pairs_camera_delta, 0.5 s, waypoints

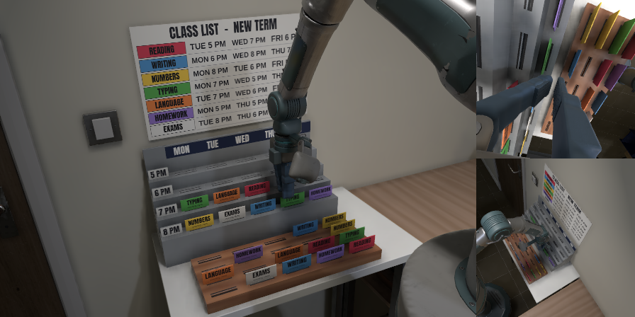R 134 94 979, 6 91 41, 35 36 -86, 8. Camera 591, -7 -92 -39

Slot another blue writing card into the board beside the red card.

position x=+56 y=+77 z=+1 rotation rx=-1.7 ry=+0.4 rz=-0.5 grip=+1
